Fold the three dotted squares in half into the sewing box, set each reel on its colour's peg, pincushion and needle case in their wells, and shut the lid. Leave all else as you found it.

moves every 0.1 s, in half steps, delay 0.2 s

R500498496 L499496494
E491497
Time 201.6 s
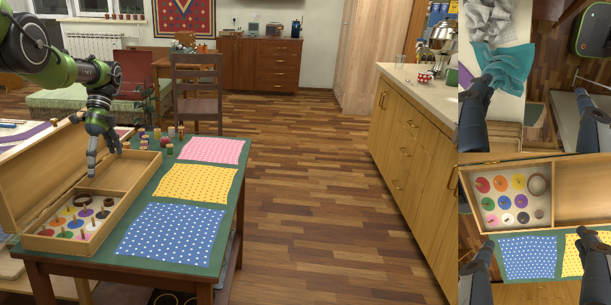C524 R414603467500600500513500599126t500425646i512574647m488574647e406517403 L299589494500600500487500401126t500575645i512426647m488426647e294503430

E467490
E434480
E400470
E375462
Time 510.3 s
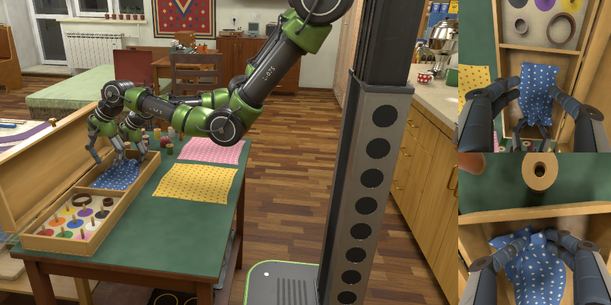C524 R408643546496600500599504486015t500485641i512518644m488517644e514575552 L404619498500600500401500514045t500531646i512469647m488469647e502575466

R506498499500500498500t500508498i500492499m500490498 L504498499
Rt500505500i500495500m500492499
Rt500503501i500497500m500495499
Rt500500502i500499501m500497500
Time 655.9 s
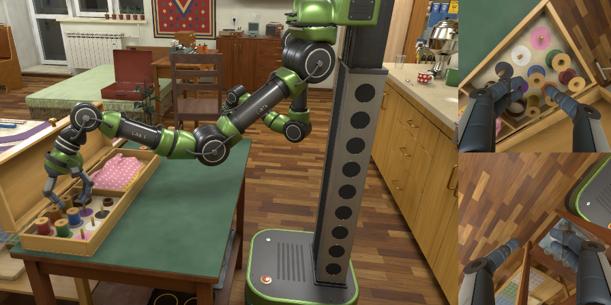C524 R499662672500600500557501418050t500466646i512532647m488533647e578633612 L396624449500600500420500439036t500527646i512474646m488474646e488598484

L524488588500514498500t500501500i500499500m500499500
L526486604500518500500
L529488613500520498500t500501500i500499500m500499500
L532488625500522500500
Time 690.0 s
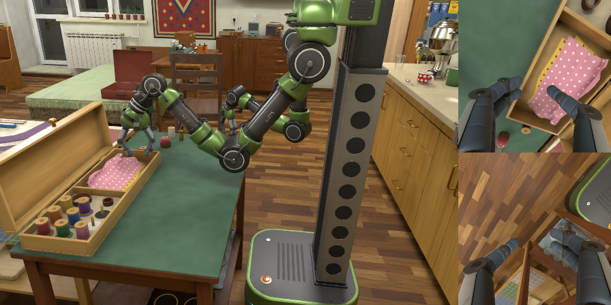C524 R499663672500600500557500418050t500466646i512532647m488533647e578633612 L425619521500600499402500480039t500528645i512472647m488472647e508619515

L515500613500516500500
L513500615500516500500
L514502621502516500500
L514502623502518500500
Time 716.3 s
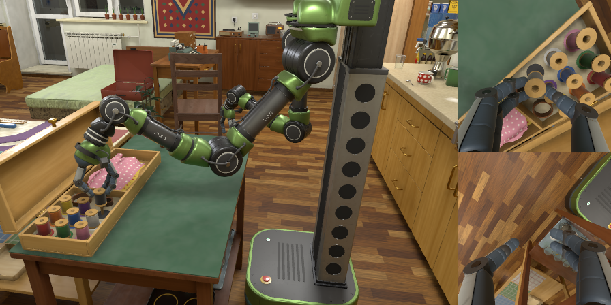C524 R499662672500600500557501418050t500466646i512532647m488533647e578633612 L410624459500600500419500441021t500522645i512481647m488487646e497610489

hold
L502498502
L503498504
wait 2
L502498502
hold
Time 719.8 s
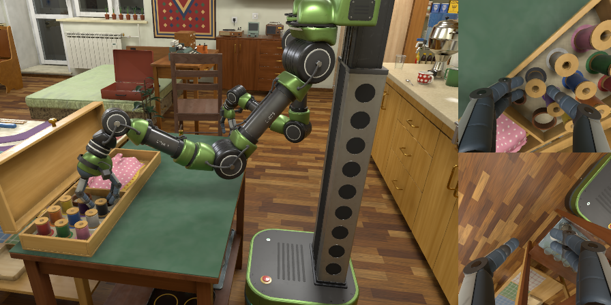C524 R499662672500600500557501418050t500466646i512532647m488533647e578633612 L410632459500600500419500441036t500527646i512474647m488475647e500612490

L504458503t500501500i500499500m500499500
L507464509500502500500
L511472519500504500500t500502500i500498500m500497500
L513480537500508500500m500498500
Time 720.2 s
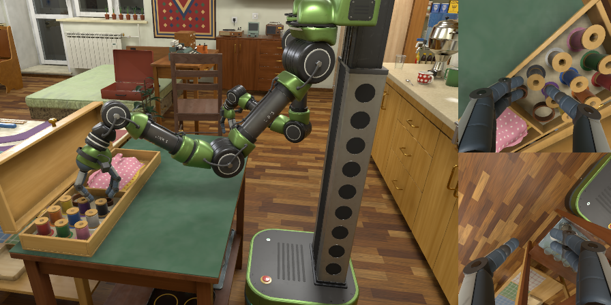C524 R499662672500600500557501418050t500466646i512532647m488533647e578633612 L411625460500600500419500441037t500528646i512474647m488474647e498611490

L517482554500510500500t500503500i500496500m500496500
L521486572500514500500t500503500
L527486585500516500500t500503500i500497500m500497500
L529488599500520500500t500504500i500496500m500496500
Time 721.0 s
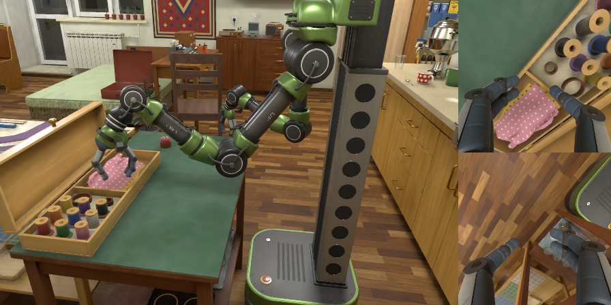C524 R499662672500600500557501418050t500466646i512532647m488533647e578633612 L418621485500600500410500456050t500534646i512467647m488467647e503616500

L533492631500526500500
L531494629500526500500t500504500i500496500m500496500
L529494627502526500500
L526496622502524500500
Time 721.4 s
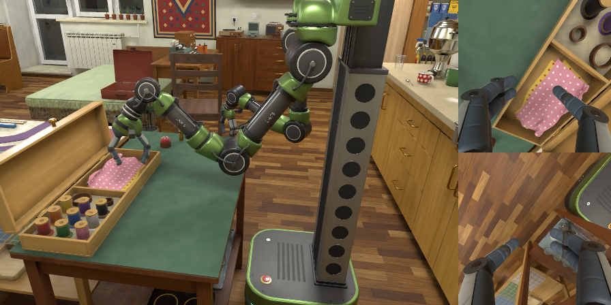C524 R499662672500600500557500418050t500466646i512532647m488533647e578633612 L422619505500600499405500468059t500539646i512463647m488463647e506618507

L523496616502522500500
L518498611502522500500
L516500609502522500500
L514502611500524500500
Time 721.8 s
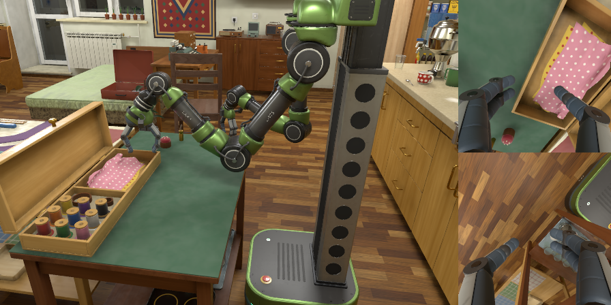C524 R499663672500600500557500418050t500466646i512532647m488533647e578633612 L427619525500600499402500481063t500541646i512461647m488461647e508619515

L513504617500524500500
L512506621500526500500
L510508624502526500500
L510510624502526500500
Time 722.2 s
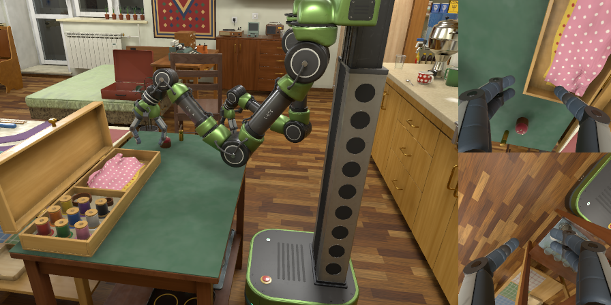C524 R499663672500600500557500418050t500466646i512532647m488533647e578633612 L429620547500600499400500497063t500541646i512461647m488461647e509618524

L510510622502526500500
L510512620502526500500
L509514614502524500500
L506516608500522500500
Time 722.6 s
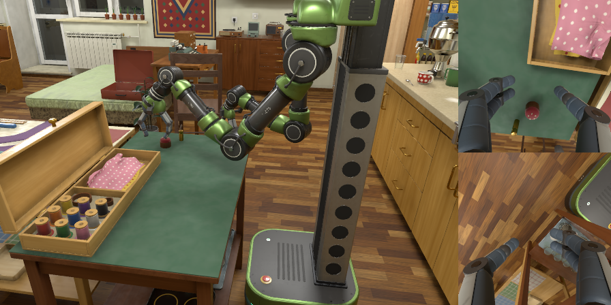C524 R499663672500600500557500418050t500466646i512532647m488533647e578633612 L430621566500600499401500511063t500541646i512461647m488461647e509617531

L507516598500520500500
L505516588500518502500
L506516576502514502500
L504518560502510502500
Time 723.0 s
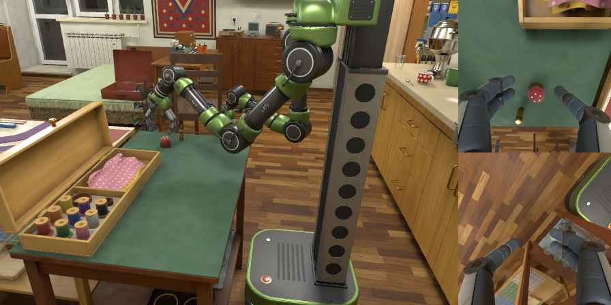C524 R499663672500600500557500418050t500466646i512532647m488533647e578633612 L431625586500600499403501525063t500541646i512461647m488461647e509613540

L502518546502508500500
L502522530
L503526520
L502528514
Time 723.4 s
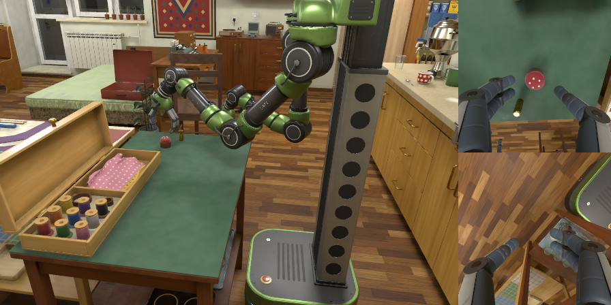C524 R499663672500600500557500418050t500466646i512532647m488533647e578633612 L431628595500600499404500530063t500541646i512461647m488461647e509611543

L503526508
L503518504
L502508500
hold
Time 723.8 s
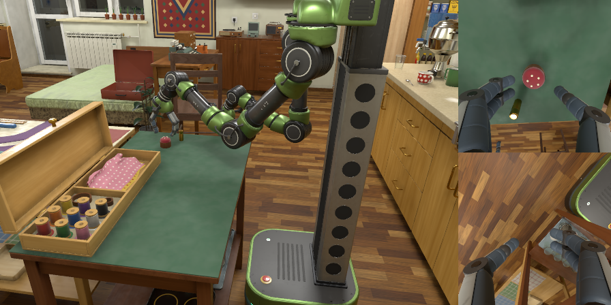C524 R499663672500600500557500418050t500466646i512532647m488533647e578633612 L431633597501600500405501530063t500541646i512461647m488461647e510612543

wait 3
L499498496
hold
hold
L501498496
hold
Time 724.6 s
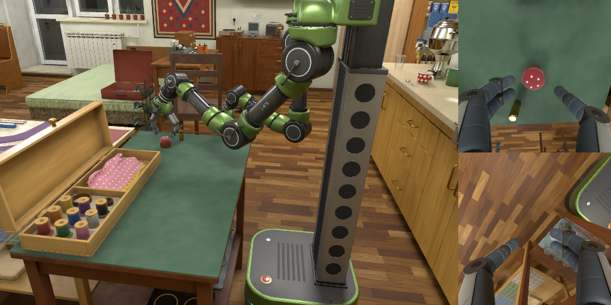C524 R499663672500600500557500418050t500466646i512532647m488533647e578633612 L431633597500600500405500530063t500541646i512461647m488461647e510612543

hold
hold
L504512499t500499500
L504526499i500501500m500501500
L504536499t500496499i500503499m500503499
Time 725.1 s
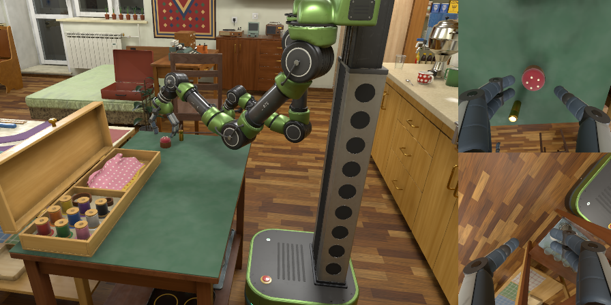C524 R499663672500600500557500418050t500466646i512532647m488533647e578633612 L431633597500600500405500530063t500541646i512461647m488461647e510612543

L504538497t500498500i500502500m500502500
L502534498t500496500i500503500m500503500
L502530498t500500501i500501500m500501500
L502518498
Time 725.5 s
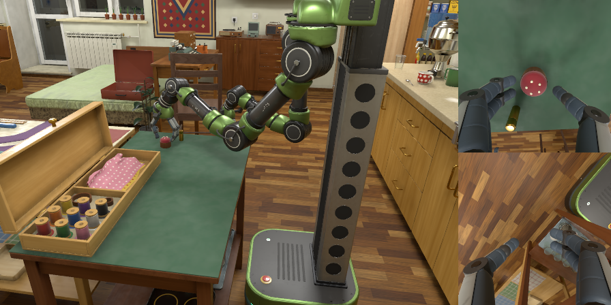C524 R499663672500600500557500418050t500466646i512532647m488533647e578633612 L432640597501600500405501530058t500538645i512463647m488463647e512614542

Lt500501500
Li500499500
hold
hold
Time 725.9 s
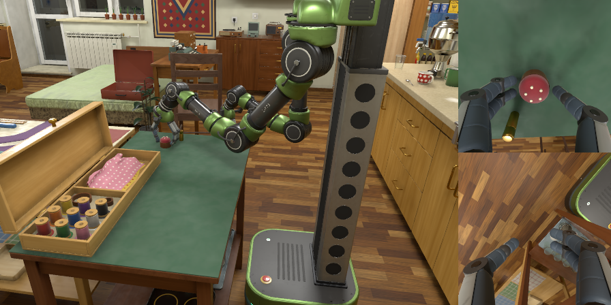C524 R499663672500600500557500418050t500466646i512533647m488533647e578633612 L432642597500600500405500530057t500538646i512463646m488464646e513614541

Lt500495500i500505500m500505500
hold
Lt500495500
Lt500495500i500505500m500505500
Lt500495500i500505500m500505500
Lt500495500i500505500m500505500
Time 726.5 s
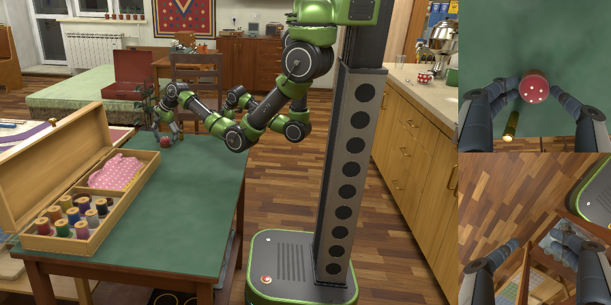C524 R499663672500600500557500418050t500466646i512532647m488533647e578633612 L432642597500600500405500530048t500533646i512468647m488468646e513614541

Lt500499500i500499500m500505500
Lm500505500
Lt500496499i500503499m500501500
Lt500491498i500507499m500504499
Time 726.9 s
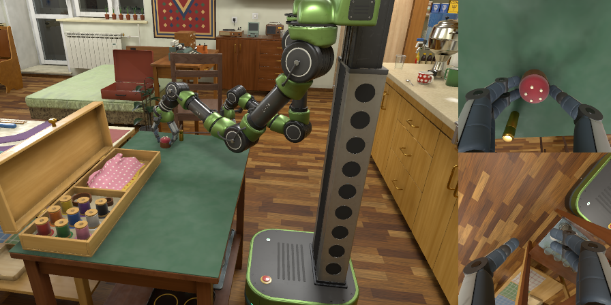C524 R499663672500600500557500418050t500466646i512533647m488533647e578633612 L432642597500600500405500530043t500531646i512469647m488473647e513614541

Lt500487497i500510498m500507498
Lt500488497m500508498
Li500510498m500509498
hold
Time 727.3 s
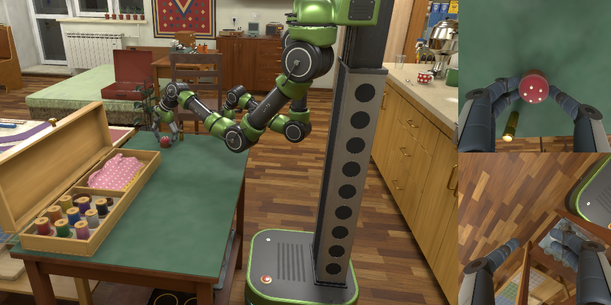C524 R499663672500600500557500418050t500466646i512532647m488533647e578633612 L432642597500600500405500530040t500528645i512470646m488473647e513614541

hold
L502488498
L502478498
L502462498
L502454498
L501444496
L501442492
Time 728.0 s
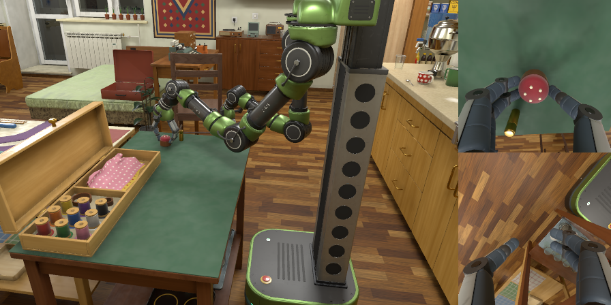C524 R499663672500600500557500418050t500466646i512532647m488533647e578633612 L432639597500600500405500530040t500528645i512470646m488473647e512613542

L499440476500496500500
L495440460500490500500
L492446439500484500500
L490454423500480500500
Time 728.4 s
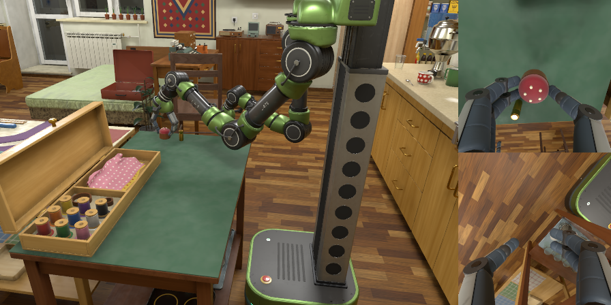C524 R499663672500600500557500418050t500466646i512532647m488533647e578633612 L431629595500600500404500529040t500528645i512470646m488473647e509612543

L489468413500480500500
L488480409500480500500
L486488405500482500500
L485490401500482500500
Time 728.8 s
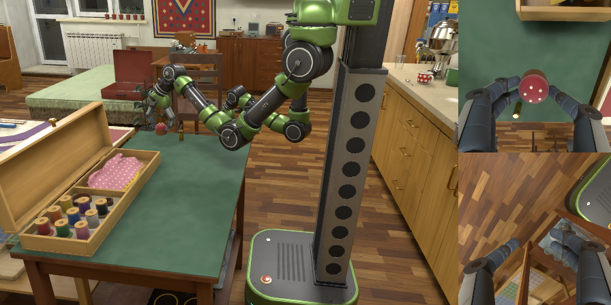C524 R499663672500600500557500418050t500466646i512532647m488533647e578633612 L429622582500600500402500519040t500528645i512470646m488473647e508613538

L485492397500482500500
L484494393498480500500
L484494391498480500500
L484496391498480500500
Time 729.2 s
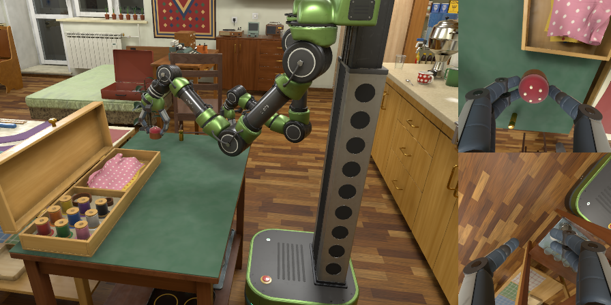C524 R499663672500600500557500418050t500466646i512532647m488533647e578633612 L427621566500600501400500508040t500528645i512470646m488473647e507615531

L484496393500482498500
L482496395500482500500
L478496396500482500500
L476498396498482500500
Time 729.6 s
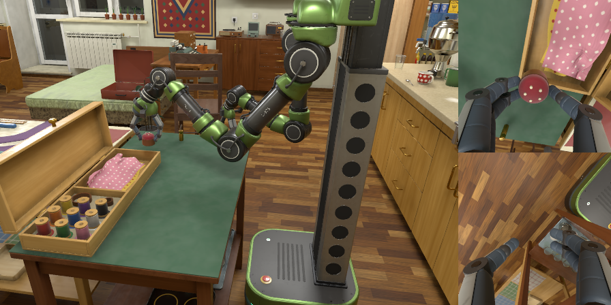C524 R499663672500600500557500418050t500466646i512532647m488533647e578633612 L424620550500600500400500498040t500528645i512470646m488473647e506616526

L470500397498482500500
L466500395500482500500
L460500394500480500500
L458498393500480500500
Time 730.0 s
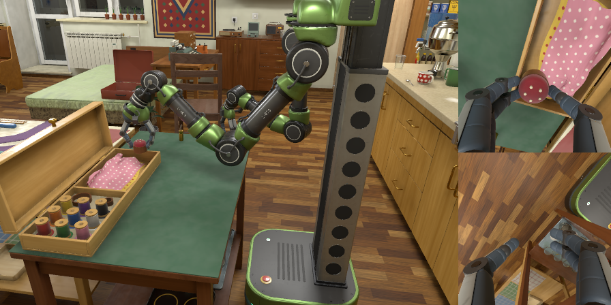C524 R499663672500600500557500418050t500466646i512532647m488533647e578633612 L420620532500600500401500487040t500528645i512470646m488473647e504616519

L454500393498480500500
L452500395498482502500
L450500398498482502500
L451502402500482502500
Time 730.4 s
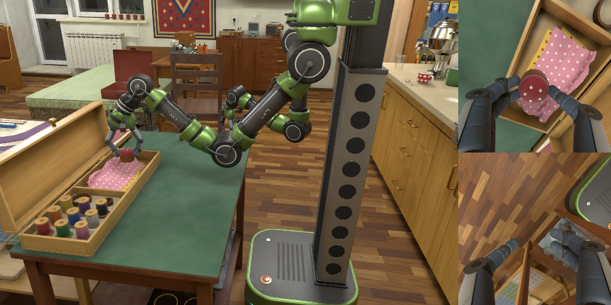C524 R499662672500600500557500418050t500466646i512532647m488533647e578633612 L412620514501600500403501476040t500528645i512470646m488473647e500613512

L449500406500484500500
L450502412500486500500
L453502417498488500500
L456502425498490502500
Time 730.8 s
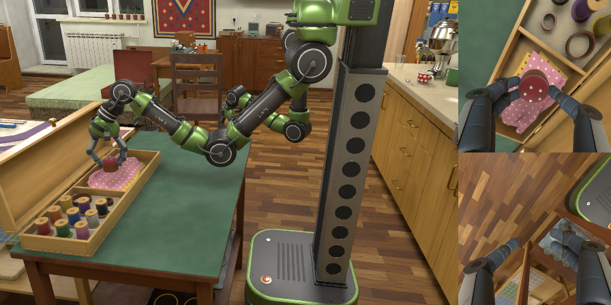C524 R499662672500600500557500418050t500466646i512532647m488533647e578633612 L402621496501600500406501465040t500528645i512470646m488473647e492607503

L459502435498492502500
L464504442500494502500
L467508452
L470514457
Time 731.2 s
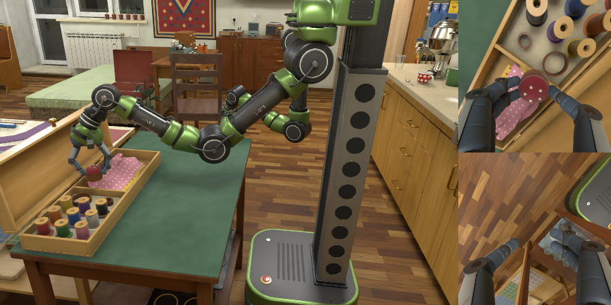C524 R499662672500600500557501418050t500466646i512532647m488533647e578633612 L395622484501600500408501460040t500528645i512470646m488473647e489603499

L476520467
L481524474
L488528485
L495528495
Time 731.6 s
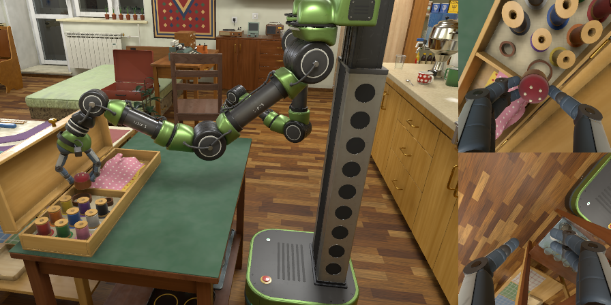C524 R499662672500600500557501418050t500466646i512532647m488533647e578633612 L389624476501600500409501459040t500528645i512470646m488473647e485599495

L500518500
hold
hold
hold
